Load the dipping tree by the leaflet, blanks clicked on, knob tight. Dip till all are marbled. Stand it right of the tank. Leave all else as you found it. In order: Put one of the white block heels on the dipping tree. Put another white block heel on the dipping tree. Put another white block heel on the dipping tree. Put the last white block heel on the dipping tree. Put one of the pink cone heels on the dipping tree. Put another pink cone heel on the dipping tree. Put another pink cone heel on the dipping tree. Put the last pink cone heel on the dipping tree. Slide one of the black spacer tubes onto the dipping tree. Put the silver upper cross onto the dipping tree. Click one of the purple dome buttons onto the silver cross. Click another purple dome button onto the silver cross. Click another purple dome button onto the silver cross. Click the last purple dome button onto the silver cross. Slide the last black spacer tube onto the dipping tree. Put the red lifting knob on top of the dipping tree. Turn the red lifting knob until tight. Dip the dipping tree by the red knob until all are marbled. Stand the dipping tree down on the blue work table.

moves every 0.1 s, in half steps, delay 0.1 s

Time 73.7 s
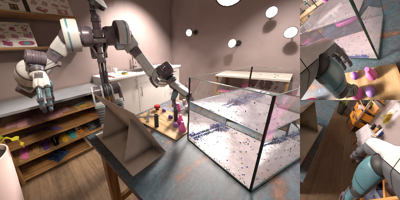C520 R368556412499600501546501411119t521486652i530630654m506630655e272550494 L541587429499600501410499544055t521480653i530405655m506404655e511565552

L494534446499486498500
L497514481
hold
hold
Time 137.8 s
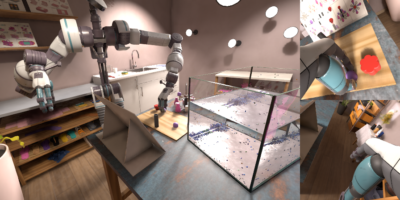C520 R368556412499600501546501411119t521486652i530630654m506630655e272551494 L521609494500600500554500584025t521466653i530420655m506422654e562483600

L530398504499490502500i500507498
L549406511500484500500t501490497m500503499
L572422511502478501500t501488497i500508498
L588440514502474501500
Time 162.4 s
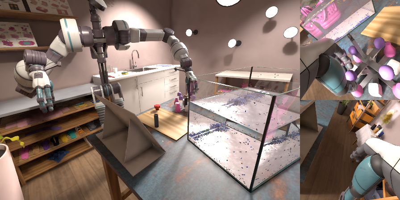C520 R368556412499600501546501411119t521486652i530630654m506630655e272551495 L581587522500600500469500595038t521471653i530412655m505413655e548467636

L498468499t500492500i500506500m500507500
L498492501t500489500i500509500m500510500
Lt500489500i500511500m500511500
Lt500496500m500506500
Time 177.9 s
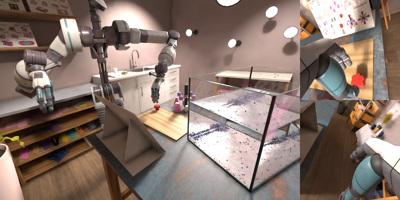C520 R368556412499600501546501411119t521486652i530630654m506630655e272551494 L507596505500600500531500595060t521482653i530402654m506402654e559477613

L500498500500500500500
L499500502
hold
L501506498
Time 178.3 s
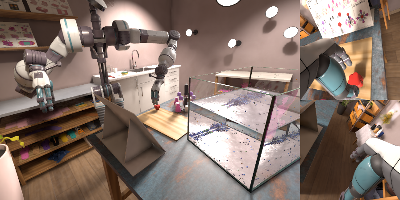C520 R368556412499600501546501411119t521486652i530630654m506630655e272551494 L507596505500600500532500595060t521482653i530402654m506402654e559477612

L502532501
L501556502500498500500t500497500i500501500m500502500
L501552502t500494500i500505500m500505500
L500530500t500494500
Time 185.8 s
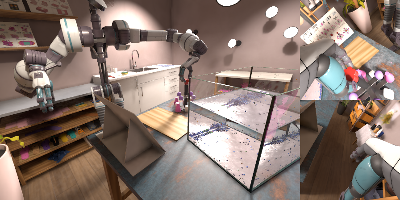C520 R368556412499600501546501411119t521486652i530630654m506630655e272551495 L568558511500600499595500531038t522471653i531413654m506412654e560471612

L506502500504612499500
L506502500504616499500t505455483i498530490m501518494
L507504498503614497500t502477494i499515496m500509497
L505504497501610496500t501500500i501500500m500501500
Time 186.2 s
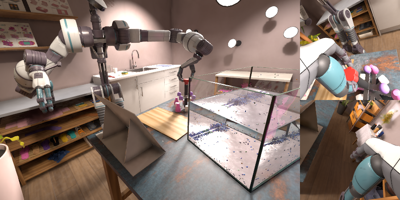C520 R368556412499600501546501411119t521486652i530630654m506630655e272551494 L569558511499600499588500452039t521471653i530412654m506412654e564473594

L505502497503582497500t500501500i501500500m500499500
L504502499502540499500i501500500
Lt499500500i499500500m500499500
Lt500501500i500499500
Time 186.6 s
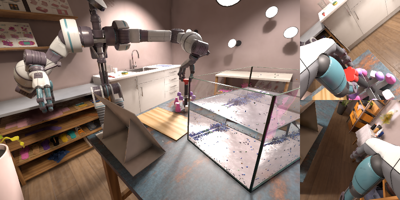C520 R368556412499600501546501411119t521486652i530630654m506630655e272551494 L569558510499600499556500417043t522473653i531410655m506410655e565474589

Lt500505500i500495500m501496500
Lt500508500i499491500m501492500
Lm500490499
Lt500504500i499496500m500495500
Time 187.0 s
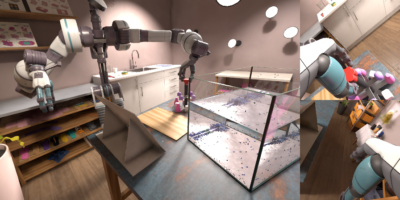C520 R368556412499600501546501411119t521486652i530630654m506630655e272551494 L569558510500600500556500417055t521479653i531404655m506404655e565474589

Li500501500m499501500
L499500502500468500500i500502500
L498500501500424500500e494494529
L499500504500396500500m500501500
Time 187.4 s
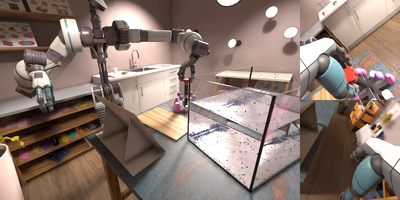C520 R368556412500600501546501411119t521486652i530630654m506630655e272551495 L569558510500600500569500427058t521481653i530403655m506403655e565474592

L499498504500388500500t500499500
L498504506499388502500
L498498501498388501500
L498496501498386501500
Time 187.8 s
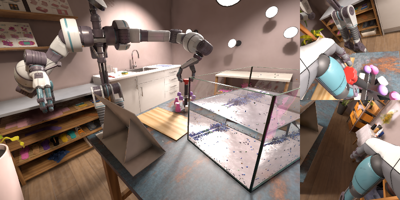C520 R368556412500600501546501411119t521486652i530630654m506630655e272551495 L569559511501600501600499499057t521481653i530403655m506403655e561472607

L498496501498386501500
L498496499496390501500
Re500502500 L496498499496396499500e455482596
L496498499496406499500
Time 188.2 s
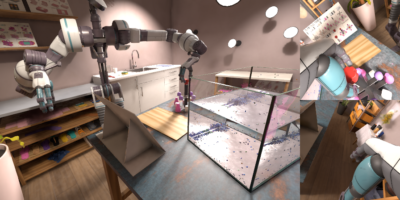C520 R368556412500600501546501411119t521486652i530630654m506630655e272551495 L568558511500600502570498571057t521481653i530403655m506403655e554468627

L497498497496416501500
L498498499496428501500
L499498498496436499500
L499498498499442498500
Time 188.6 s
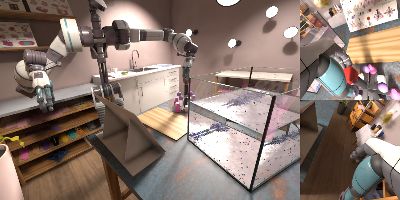C520 R368556412500600501546501411119t521486652i530630654m506630655e272551495 L568558511500600501520499598057t521481653i530403655m506403655e548465637

L499498498498446499500
L499498498498448499500
L498500499498450499500e490502514
L499500498499448498500
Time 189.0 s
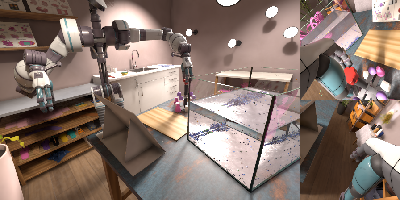C520 R368556412499600501546501411119t521486652i530630654m506630655e272551495 L568558510499600501481499598057t521481653i530403655m506403655e545463641

L501500498501446498500
L501496498501446498500
L501500498501444498500
L501500496501436498500
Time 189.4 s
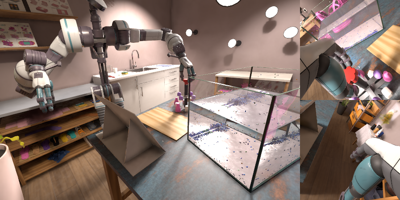C520 R368556412499600501546501411119t521486652i530630654m506630655e272551494 L568558510500600500445499583057t521481653i530403655m506403655e546465640

L501500496500424500500
L501500496501414498500
L501500496502404499500
L503500497502400499500t500498500i500502500m500502500
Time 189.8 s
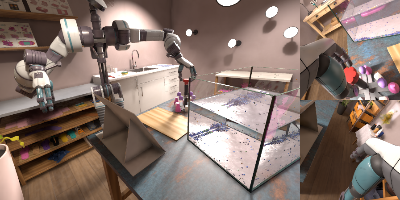C520 R368556412499600501546501411119t521486652i530630654m506630655e272551494 L568558510500600499408500540057t521481653i530403655m506403655e553468628

L502500499504414499500t500495500i500505500m500505500
L501500498504436499500m500505500
L500500500504460499500t500496500i500505500m500505500
L499500502504478499500t500496500i500505500m500505500
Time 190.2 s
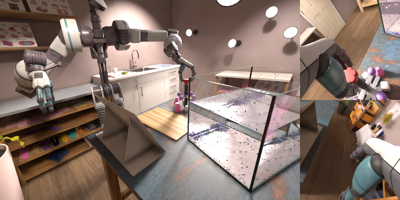C520 R368556412499600501546501411119t521486652i530630654m506630655e272551494 L569557509500600499401500484048t521477653i530408655m506408655e559472614

Li500505500m500505500
L500502500502502501500t500501500i500505500m500505500
L500502500500510500500t500499500i500501500m500501500
L498502501500522500500t501479496i500512497m500507498
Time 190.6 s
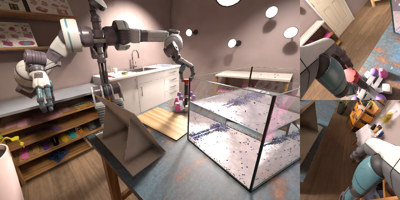C520 R368556412499600501546501411119t521486652i530630654m506630655e272551495 L569557509500600500402500480044t521476653i530412655m506412655e559472613

L496502501500556500500t503460488i499523493m501512495
L496500501499588502500t505451481i499531489m501517494
Re500500500 L495500503499600502500e451480603
L497500503498600501500t506452481i500533489m501519494
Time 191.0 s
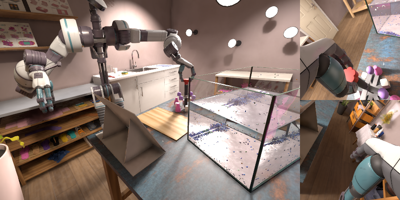C520 R368556412500600501546501411119t521486652i530630654m506630655e272551495 L568558509500600501403500525039t522472653i529413654m505412654e553468628

L497500503498594501500i500534488
L497500503498582501500t505452481
L497500503498572501500
L499500504498564501500
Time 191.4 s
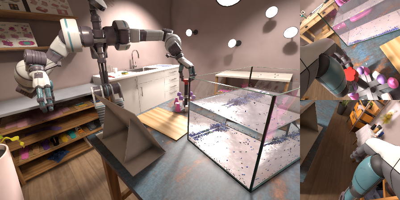C520 R368556412500600501546501411119t521486652i530630654m506630655e272551495 L568558510501600501437500578039t522472653i530413654m505412655e546465640

L499500504498556501500
L499500504499550502500
L499500502499550502500e504484493
L501500502499550502500
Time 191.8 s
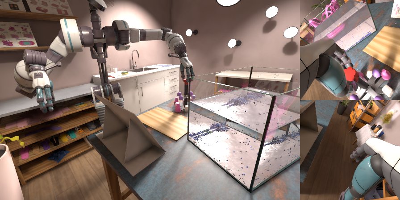C520 R368556412499600501546501411119t521486652i530630654m506630655e272551495 L568558510501600501473500596039t522471653i530413654m505412655e546462640

L501500502499550502500
L501500502499550502500
L501500502499550502500
L501500502500556500500
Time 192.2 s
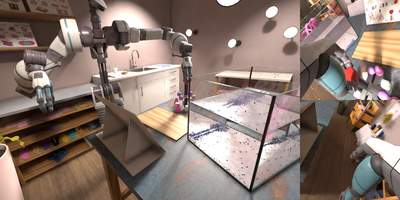C520 R368556412499600501546501411119t521486652i530630654m506630655e272551494 L568558510501600500510500600039t522471653i530413654m505412655e548463637

L503500503500566500500
L503500503502574501500
L503500503502584501500
L505500504502596501500
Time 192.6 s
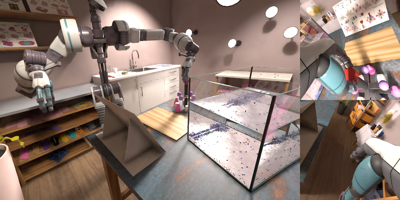C520 R368556412499600501546501411119t521486652i530630654m506630655e272551494 L568558511501600500556500583039t522471653i530413654m505412655e553467628

L505500504502604501500
L506500502502606501500
L506500500504606501500t503453481m501519493e536522398
L506500500504606499500
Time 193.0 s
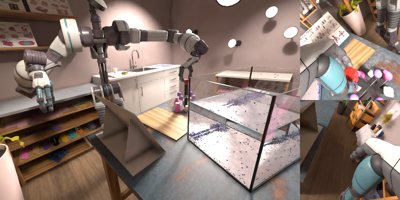C520 R368556412499600501546501411119t521486652i530630654m506630655e272551494 L568558511500600498597500523039t522471653i530413654m505412655e560472610

L506500500502610499500
L507500498502610499500t503459486i500529491m501517494
L505500497503606497500t501482496i500512497m500507498
L505500497503604497500t501500500i499500500m500501500
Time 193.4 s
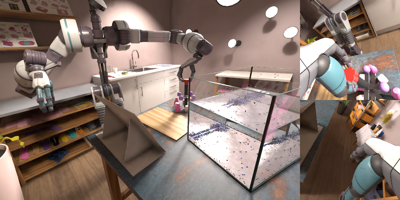C520 R368556412499600501546501411119t521486652i530630654m506630655e272551494 L569558511499600499585500447039t521472653i531413655m505412655e564475594

L505500497503572497500t500501500i499499500m500499500
L502500499502530499500
Lt500500499i501500500m500499500
Lt500501500i500499500m500498500
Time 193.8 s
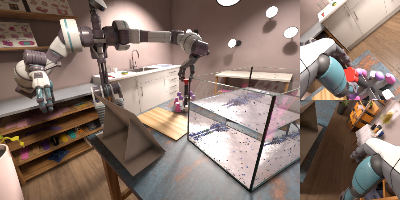C520 R368556412499600501546501411119t521486652i530630654m506630655e272551494 L569558510499600500556500417044t521474653i530410655m505410655e565476590

L502500499501500498500t500506500i500495500m500495500
Lt500509500i500490500m501491499
Lt500507500m501493499
Lt500503500i500496499m501497499
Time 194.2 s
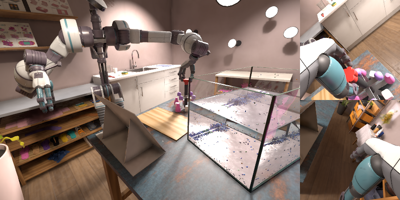C520 R368556412499600501546501411119t521486652i530630654m506630655e272551494 L569558510500600500556500417057t521480653i530403655m506403655e565477590

L499500502500492500500i500501500m500501500
L499500502500456500500t500499500i500503500e498492516
L499500504500416500500
L499500504500394500500i500501500
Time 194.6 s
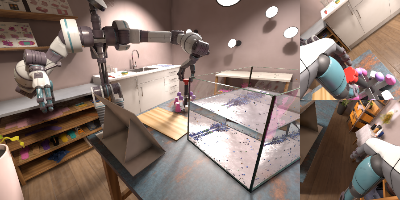C520 R368556412500600501546501411119t521486652i530630654m506630655e272551494 L569558510501600500572500431059t521482653i530403655m506403654e564475593

L498502506499388502500
L499500504498388501500
L498498501498390501500
L496498501498390501500
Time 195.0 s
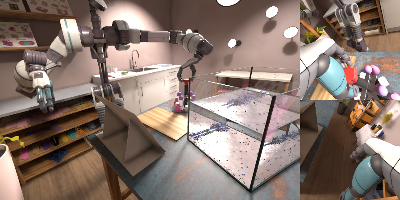C520 R368556412500600501546501411119t521486652i530630654m506630655e272551495 L569558511501600501600499504058t521481653i530403655m506403655e561473609

L496498501498390501500
L496498501496390501500
L496498501496394501500
L498498499496410501500e460476576
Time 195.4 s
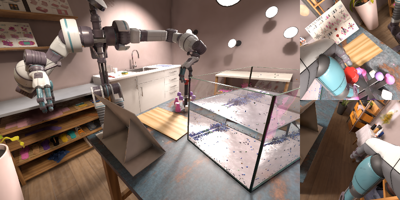C520 R368556412500600501546501411119t521486652i530630654m506630655e272551495 L568558511500600502567498574058t521481653i530403655m506403655e553466628

L498498499496426499500
L499500498498432499500
L499496498498438499500
L497500497498444499500
